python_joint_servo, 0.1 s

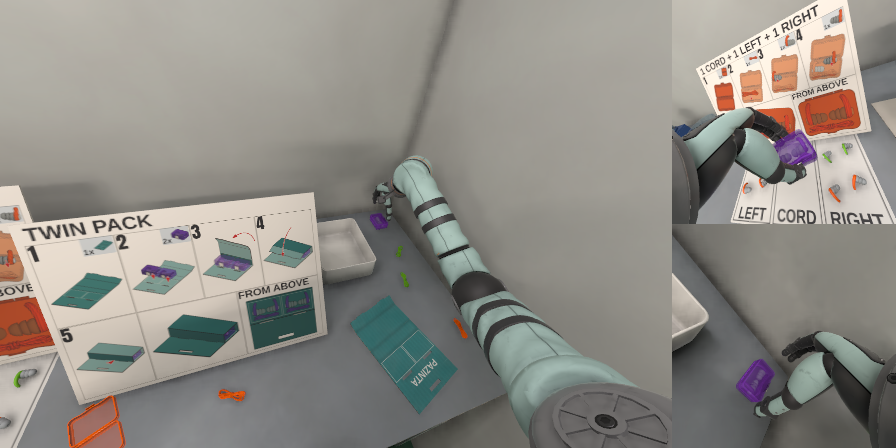R joints 48 42 5 74 55 -93 30, 646 -450 70, -2 -13 -99, 99 -10 0, 72, tips 13 -3 104, 18 82 105, 3 82 105. L joints -1 69 30 119 94 -88 71, 451 438 157, 11 -31 -95, -94 -35 0, 38, tips 12 -12 105, 18 -63 105, 4 -63 105. Torso joints 179. Base. Head -25 31. Camera 185 -37 522, 65 -36 -67, -41 -91 9
right.servo_j([0.834, 0.737, 0.082, 1.297, 0.967, -1.631, 0.517])
right.gripper.move(0.072)
right.move_thumb(0.013, -0.003, 0.104)
right.move_index(0.018, 0.082, 0.105)
right.move_middle(0.003, 0.082, 0.105)
left.servo_j([-0.010, 1.208, 0.528, 2.079, 1.649, -1.544, 1.234])
left.gripper.move(0.038)
left.move_thumb(0.012, -0.012, 0.105)
left.move_index(0.018, -0.063, 0.105)
left.move_middle(0.004, -0.063, 0.105)
torso.move(0.179)
base.move(0.000, 0.000, 0.000)
head.move(-0.437, 0.539)

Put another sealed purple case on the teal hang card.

right.servo_j([0.826, 0.723, 0.082, 1.201, 0.960, -1.506, 0.433])
left.gripper.move(0.023)
left.move_thumb(0.013, -0.021, 0.104)
left.move_index(0.017, -0.058, 0.105)
left.move_middle(0.004, -0.061, 0.105)
head.move(-0.435, 0.540)
